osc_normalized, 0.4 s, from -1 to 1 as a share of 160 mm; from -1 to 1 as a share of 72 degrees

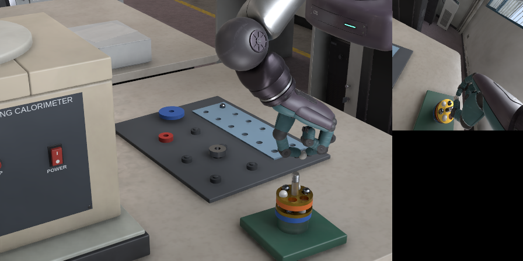R 476 369 140, 0 -1 -100, -95 31 0, 3, tips 18 33 107, 20 57 108, 6 45 63, -10 43 56, -22 41 51. Base. Camera 1063 1104 631, -42 -80 -43, -88 47 -1

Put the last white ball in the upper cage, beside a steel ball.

[0.040, 0.088, -0.215, 0.005, 0.001, 0.022, 1.00, 0.000, 0.000, 0.000, 0.000, 0.000, 0.000, 0.000, 0.000, 0.000, 0.000, 0.000, 0.000, 0.000, 0.000, 0.000, 0.000, 0.000, 0.000]
